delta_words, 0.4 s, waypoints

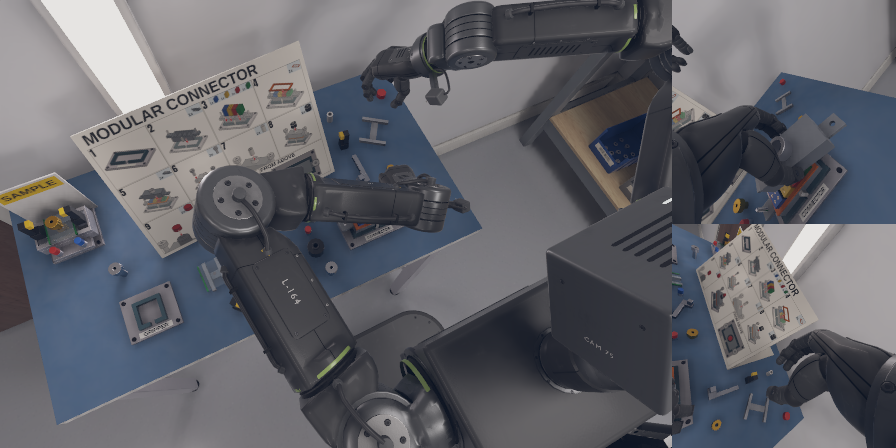R 109 610 470, 0 100 0, -90 0 44, 30, tips 13 18 105, 20 61 105, 6 60 105, -9 33 56, -18 33 50. L 158 759 349, 1 100 0, 18 0 -98, 41, tips 13 -12 104, 20 -65 105, 5 -65 105, -8 -36 47, -18 -35 43. Base. Camera 1711, 4 94 35, 100 -4 0

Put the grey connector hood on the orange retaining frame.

R down 1 near 1 cw 1 close 1t500500500i500499500m500500500r500500500l500500500 L left 41 down 10 near 10 ccw 15 close 15t502479496i499510499m500510498r500501500l501501501 B500499501
